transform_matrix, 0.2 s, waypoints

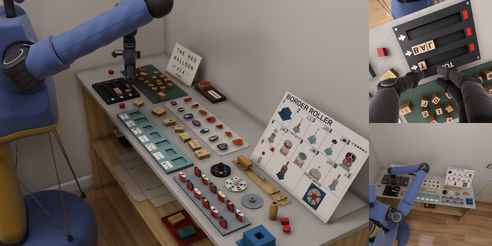R 539 89 68, -3 5 -100, 21 98 4, 28, tips 0 -26 177, 15 24 179, -15 24 178. Base. Camera 146 -1937 1065, 27 81 -52, 95 -32 0
matrix: -0.978 0.206 -0.027 0.539 0.205 0.978 0.047 0.089 0.036 0.041 -0.999 0.068; gripper: 0.028; thumb: 0.000 -0.026 0.177; index: 0.015 0.024 0.179; middle: -0.015 0.024 0.178
base: 0.000 0.000 0.000

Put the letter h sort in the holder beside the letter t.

matrix: -1.000 -0.002 -0.022 0.560 -0.003 1.000 0.029 0.141 0.022 0.029 -0.999 0.070; gripper: 0.029; index: 0.015 0.025 0.178; middle: -0.015 0.025 0.178
